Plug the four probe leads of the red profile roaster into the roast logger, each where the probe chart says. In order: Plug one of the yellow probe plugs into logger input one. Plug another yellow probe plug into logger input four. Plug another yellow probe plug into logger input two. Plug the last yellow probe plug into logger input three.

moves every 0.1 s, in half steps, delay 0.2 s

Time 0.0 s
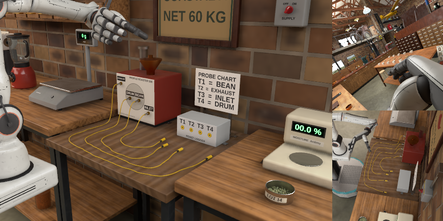C518 R470519521585538463469478407136t521485675i530648677m506649678r482650673l460647646e365498492

hold
Ri499500500m500498500
Ri497500500m500473498r500485502l500497502
Ri494500500m501437479r501441491l502469509
Ri493500499m502423446r502417458l509424494
Rm503446439r503431425l510414454
Rm502478457r502469435l506446436
Rm501496484l501487452
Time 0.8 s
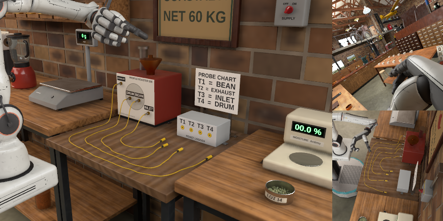C518 R470519521585538463469478407103t521484675i523645677m507572639r484573646l466587649e365498492

Rm500499491r501500492l499502479
Ri500501500r501500497l501502491
R502512497500494504500t500506501i500496500
R505530492500486512500t500511501i500490500
R507546488501478517500t500513501i500488500
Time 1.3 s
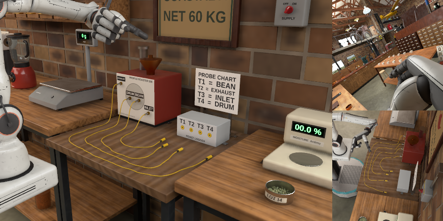C518 R470519521585539463470478407097t521485675i522643678m508562606r486557595l469555586e365498492

R509554489501472522500t500513500i500489499
R509558489500470523500t499512500i499488500
R509560489501472524500t499512500i499495500
R509560489501472524500t500506500i500494500
R511560490501470524500t500505500
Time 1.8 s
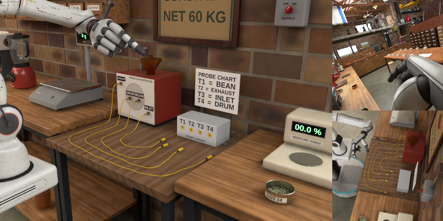C518 R473534520583553481495474404067t521505677i521624678m508562606r486557594l470556584e358498483

R512560489500470526500t500504500
R512560489500470526500t500505500i500495500m500500499r500500499
R511560490500470523500t501513500i501487500m500500496r500501496l500500497
R511558490500472523500t501502500i500498500m500500499r499500500l500499500
R514560490501472524500t500497500i499505500m500500501l500500501
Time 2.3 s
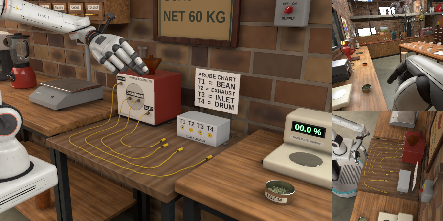C518 R476552518571570502526476407054t521514677i522618678m508562605r486557593l470556584e349500474

R514558490500470523500i499508500
R514560490500470523500r500500501
R515560491500472523500
R515562491500472523500
R514560492501472522500
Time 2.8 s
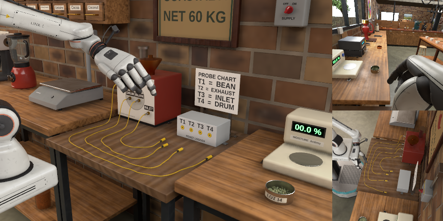C518 R479569517551584519555485418056t521513677i521619678m508562605r486557594l469556585e341502474

R514556492501474522500
R514550492500476519500
R510536495500482512500
hold
R499500497
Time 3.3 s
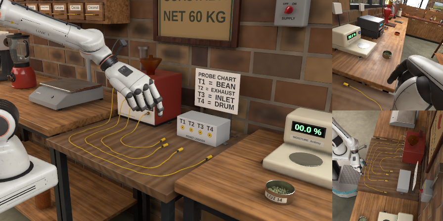C518 R482586516527592529575498434056t521513677i521619678m508562605r486557594l469556585e343500481

hold
Rt500502500i500499500
R503502511t500507500i500493500
R504504531t500510495i500488490
R508508552t500512486i500488485
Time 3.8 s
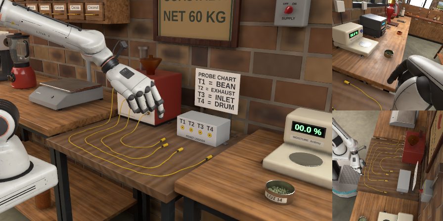C518 R482586516527592529576498435055t521514677i521619678m508562605r486557594l469556585e343500482

R510512567t501510483i502489481
R514516579t500503491i501497491
R515518589500498500500t501504491i501496494
R515524597t501504494
R516528595
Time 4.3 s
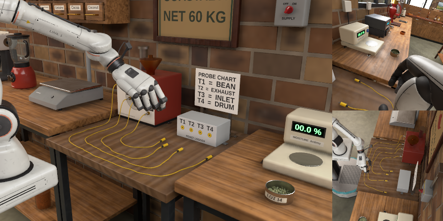C518 R485589533527592528576498435032t522529661i523602659m508562605r486557594l469556585e353498484

R520536590502498501500t502501498
R519544583t501500500
R519550571
R519554552
R515552533
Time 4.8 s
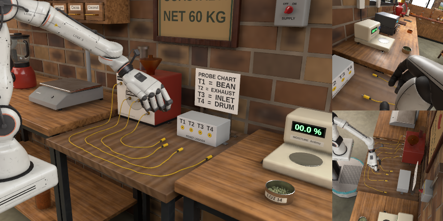C518 R490599558526593528576498435027t524533655i523600656m508562605r486557594l469556585e372498496

R513544517
R508526505
R503510499
hold
hold
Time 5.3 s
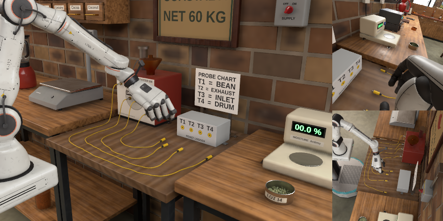C518 R493611565526592529577499436026t524533655i523600656m508562605r486557594l469556585e382501506

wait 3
R499496497
hold
hold
R498502499t500502500i500499500
R498518503t501508500i501494500
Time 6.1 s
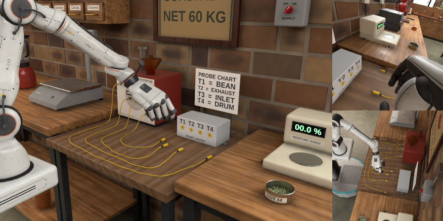C518 R493610565526592529577499436026t524533655i523600656m508562605r486557594l469556585e382501505

R497536508500502500500t500512499i501488500
R497554512500504500500t500503499i501497499m500500499
R495564516501504498500t500509496i501492496m500500496r500501497l501500497
R495572516501504498500t500498500i500496500m500500501r500501500l501500500
R496568514501504498500t500500501i500497501m500500502r500500501
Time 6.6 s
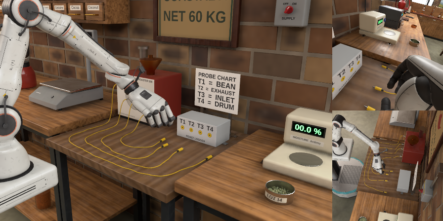C518 R493620567526592528575499434014t524541654i525592656m509562605r486557594l469556585e385503509

R495556511500504500500t500500502i500499502
R495540508500504500500t500501500i500498500
R497520505t501511496i502489495m500500497r500500497l500500497
Rt500502500i500499500m500501500r501500500l500499500
R499496497t500504499i500497499m500500499r500500499l500500499
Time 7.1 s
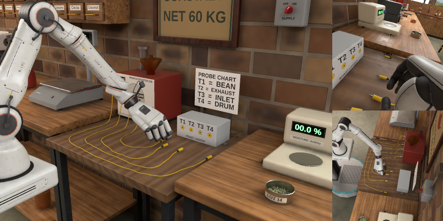C518 R492635571528592527573498432009t524544654i525588656m509561605r486557594l470556585e393508519

Rt500496502i499505502m500500502r500500502l500500502
Rt500498501
R502502501499500506500
R503506502495500511500i500501501
R504508505494500513500
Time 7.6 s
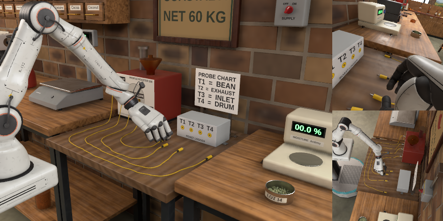C518 R492635571527592527573499432006t525546654i525587656m509561605r486557594l469555585e393508519

R504508505494500513500
R502506504494498513500
R502508504496498514500
R504506505497500512500
R504508505495500511500
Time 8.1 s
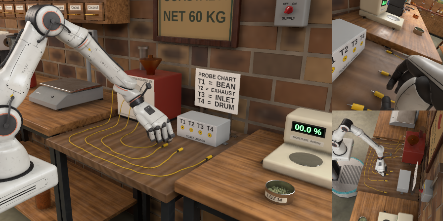C518 R493638572516596522573504432007t525546654i525587657m509561605r486557594l469555585e397511521

R502508504494500513500
R502508504494500513500
R502508504495500511500
R502506501
R500506500
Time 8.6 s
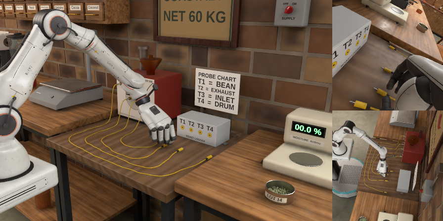C518 R493641573504598518572509431007t525546654i525587657m509561605r486557594l469555585e401514524

R498506499
R498508499
R498508499
R498506499
R498506499
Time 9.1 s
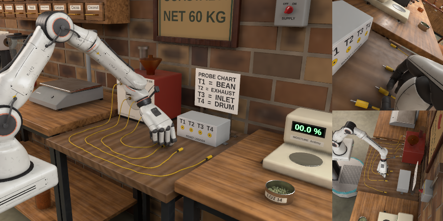C518 R493643574502598517572510431007t525546654i525587657m509561605r486557594l469555585e403516526

R499506497
R499506497
R498506499
R498506499
R498506499
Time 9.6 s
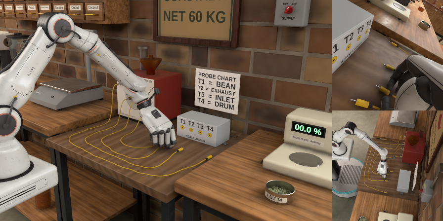C518 R493645573502598517572510431007t525546654i525587657m509561605r486557594l469555585e404517526

R498498499
Ri499501501
hold
hold
hold
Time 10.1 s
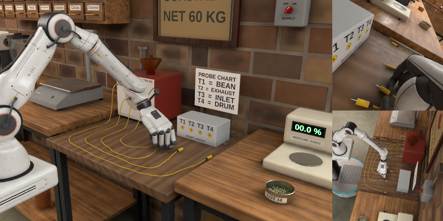C518 R493646574503598517572510431007t525546654i525587656m509561605r486557594l469555585e404517527

hold
R509498489t500503500i500497500
R516498482t500504499i500496499m500500499r500500499l501500499
R515500483491500492500t501510496i502491496m500500496r500500496l501500496
R507502493483500482500t502515494i503486493m500500495
R500502500488500485500t501511496i502489495m500500495r500500496l501501496
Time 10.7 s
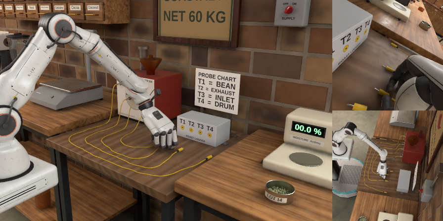C518 R496646571503599516572509431002t525549654i525585656m509561604r486557593l470555584e405517526

Rt499495503i499504503m500500503r500500503l500500503
R499500497498500499500i498505503m500500503r500500503l500500503
Rt499493503i499506503m500500503
Rt500500501i500499501m500501503r500500501l500500501
Rt500505500i501495500
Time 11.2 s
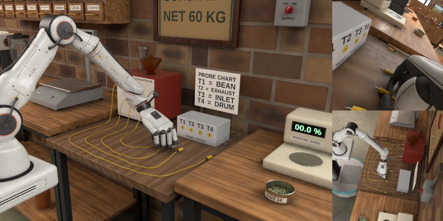C518 R497646570511599509572498431001t524550654i525584657m509561603r486557593l470556584e405519529

Rt500506500
Ri501494500
Rt501505497i501493496m500500499r500501499l501500499
Rt502514492i503485491m500500495r500501496l501501497
Rt503522487i504478485r500500496l501501496
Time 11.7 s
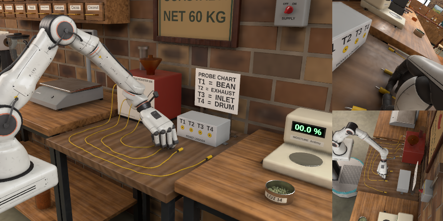C518 R497646570511599509572498431000t524553655i526581658m509562606r486557593l470555584e405519529

Rt503522487m500500495r500500496l501501496
Rt503522488i503478486m500500496r499500496l501501497
R498488499m500500496r499500496l500501497
R500476500m500500496r500501496l500500497
R504460509t504522488m500500496r500501496l500501497
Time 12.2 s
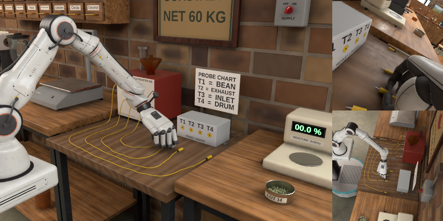C518 R497646570511599509572498431000t524555653i527579656m509562598r486557587l470557579e405519529

R507452523m500500496r500501496l500501497
R511458540499500502500m500500496r500501496l500501497
R517472553m500501496l500501497
R516486550t505522488r499502498
R513492539500498500500
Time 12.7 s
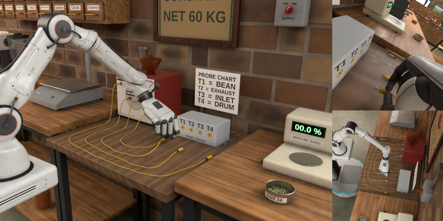C518 R499637577510599508572499431000t524555653i527580656m509562592r486558581l469559574e403518529

R507496523
Rm500501499r500502499
hold
hold
R511498509500502500500
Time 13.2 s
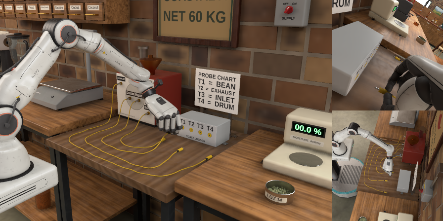C518 R501635585510599508573498432000t524555653i527580656m509564589r486561580l469559572e405522533

R524498522500504500500
R529500530500504500500
R524500529
R520498524
R516496519
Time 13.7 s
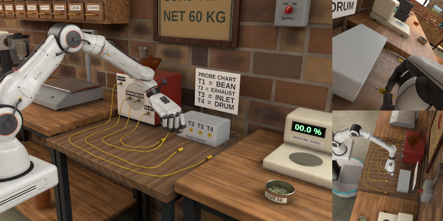C518 R506635589510599508571499430000t524555653i527580656m509564589r486561579l469559572e408526537

R512498515
R508498510
R506498509
R507496507
R504498505
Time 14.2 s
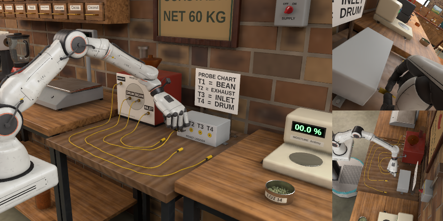C518 R510635594510599508571499430000t524555653i527580656m509564589r486561579l469559572e411531540

hold
hold
hold
R502498504500502500500
R505498508
R506498509500504500500
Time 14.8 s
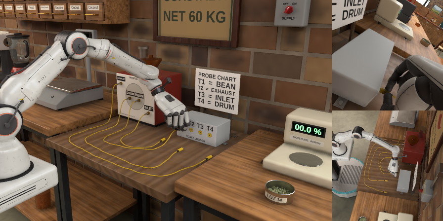C518 R511635595510599508571499430000t524555653i527580656m509564589r486561579l469559572e412532541

R508498510501508498500
R509498512501508498500t507522488
R509496512500508500500
R509496512500508500500
R510496514500508500500
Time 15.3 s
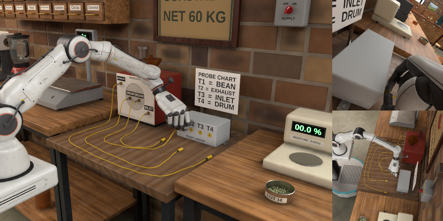C518 R512635597511599508567498426000t523555653i527580656m509564589r486561579l469559572e413536543

R510494514t506522488
hold
R509496512
hold
Rt506516492i503482490
